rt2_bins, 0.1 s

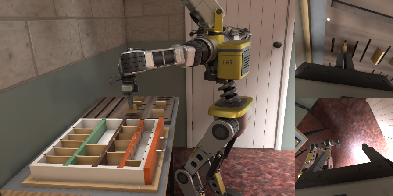R 270 -395 210, 0 0 -100, 0 -100 0, 110. L 341 304 49, 0 0 -100, 43 -90 0, 5. Base. Camera -431 1212 455, 57 -77 -30, -82 -58 -6

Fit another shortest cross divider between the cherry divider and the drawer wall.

0 128 128 128 128 128 128 0 123 133 140 128 128 128 255 128 128 128
